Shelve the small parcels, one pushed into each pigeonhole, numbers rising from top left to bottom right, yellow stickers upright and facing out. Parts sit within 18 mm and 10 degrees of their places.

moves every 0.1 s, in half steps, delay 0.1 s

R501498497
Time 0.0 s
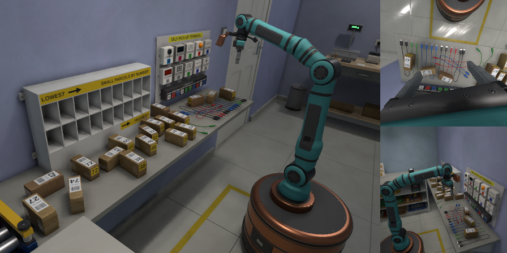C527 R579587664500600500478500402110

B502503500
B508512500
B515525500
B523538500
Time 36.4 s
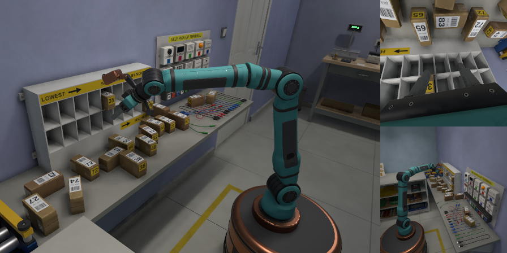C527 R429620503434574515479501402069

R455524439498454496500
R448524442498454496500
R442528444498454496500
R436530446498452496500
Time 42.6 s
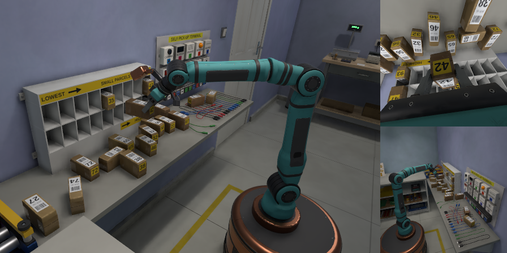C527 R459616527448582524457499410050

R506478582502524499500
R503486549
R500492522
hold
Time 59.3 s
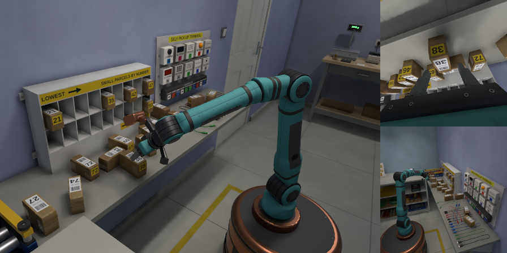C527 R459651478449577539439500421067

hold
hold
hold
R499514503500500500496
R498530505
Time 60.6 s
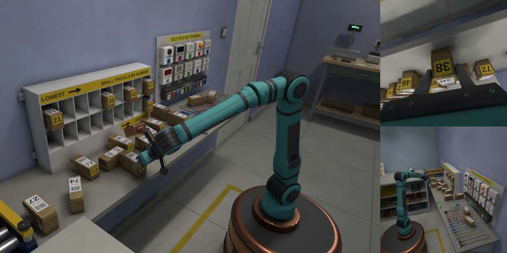C527 R457663480449577539439500421055

hold
R503496501500500500496
hold
R503492501500500500496
R503474503
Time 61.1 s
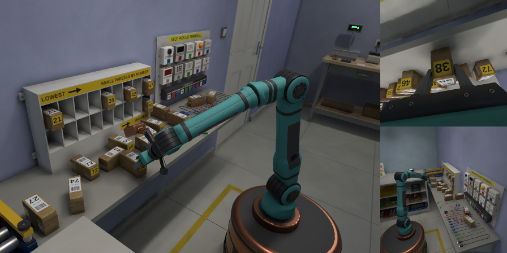C527 R457663480450577540439500421050

R508450508
R520422516
R530402526499498503500
R534390544501496502500
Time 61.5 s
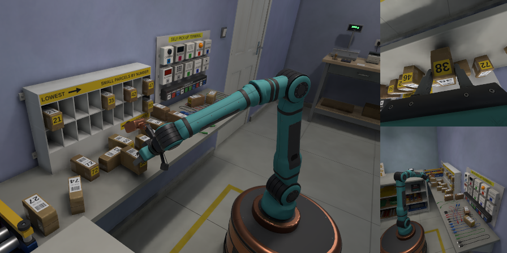C527 R459655481450577539439501421050

R530388561501496502500
R520394578501496502500
R509398589501496502500
R499404596501494502500
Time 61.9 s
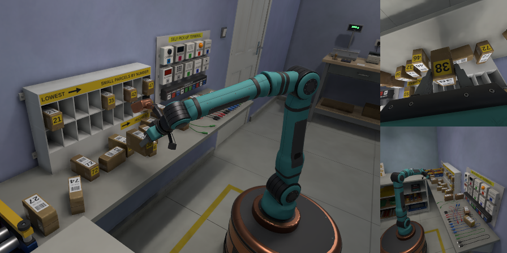C527 R463636492448577538441500419050

R489406598
R479410600500496500500
R471414601500496500500
R463422598
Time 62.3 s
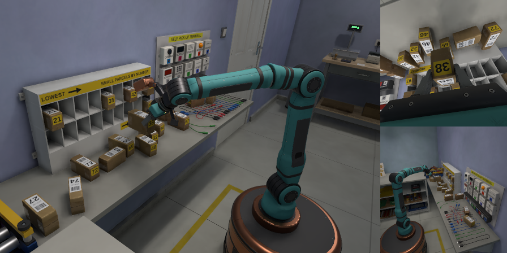C527 R461620509447577536443500418050

R459434589501498502500
R458450572
R464466554501498502500
R476480532
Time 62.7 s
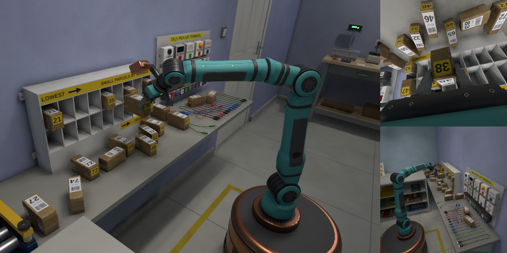C527 R453610524447577535445499417050

R489490515
hold
hold
hold
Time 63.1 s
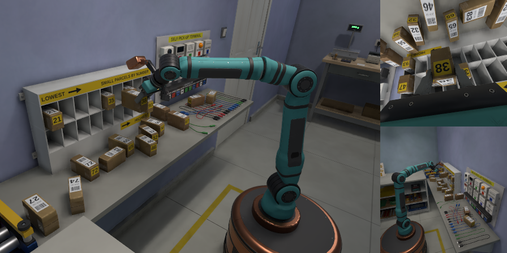C527 R451609526446577535445500416050

hold
R502498499
R504498498
hold
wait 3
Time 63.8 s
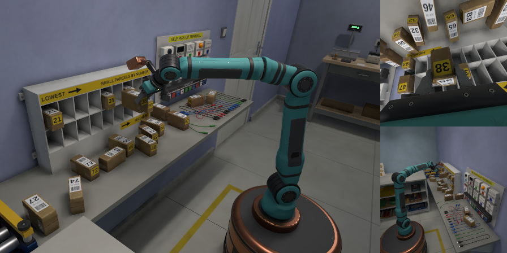C527 R451609526446577535445500416050

R482496514
R461496527
R438498543
R428498550
R426496552503500501500
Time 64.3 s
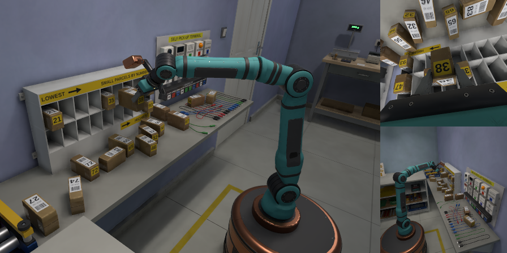C527 R443609531447577535445500416050

R428496551
R435496547
R442496542
R454498534
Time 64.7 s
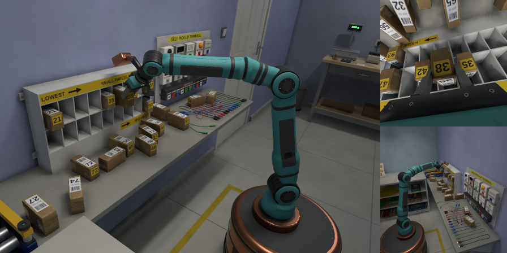C527 R431609539447577535445500416050

R463502526
R475506519
R484506513
R492504508
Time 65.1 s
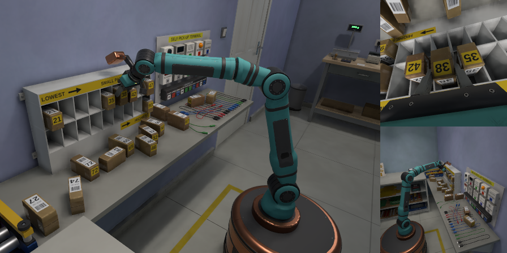C527 R424610544447577536445500416050

hold
hold
hold
R503496501498500501510
R504496500498500501506
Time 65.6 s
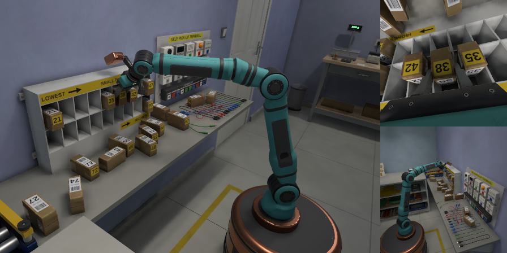C527 R423611544446577536445500416050

R515496494
R530498483
R550498468
R566500460
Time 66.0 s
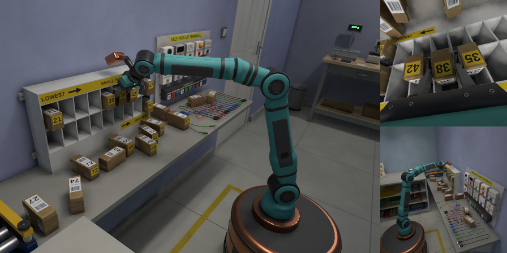C527 R426610543446577535445500416056

R576514453500502500500
R580534452499506498500
R581558451498508496500
R582574453498510496503
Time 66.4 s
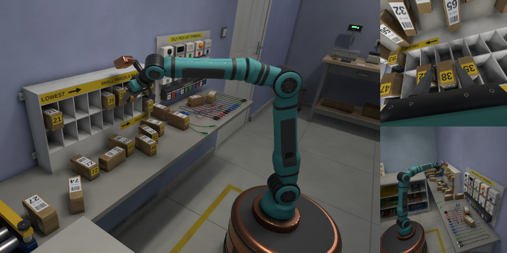C527 R439614534447577536443500418056

R581586455496510495500
R580592458496512495500
R574600460495510493500
R572602464495508493500
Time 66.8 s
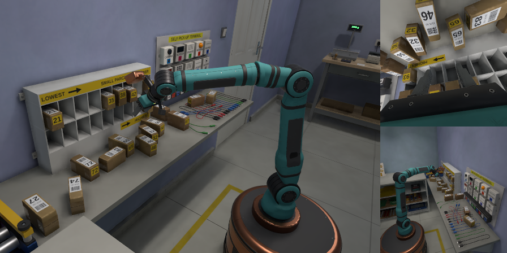C527 R452630527451578538438500421059

R564598467495506493500
R557590470495504493500
R546574474
R535558481497502497500
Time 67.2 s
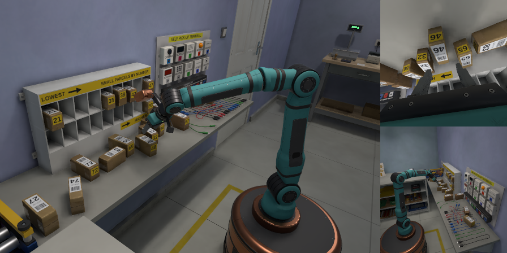C527 R463647520455581538435500424059

R522534491
hold
hold
hold
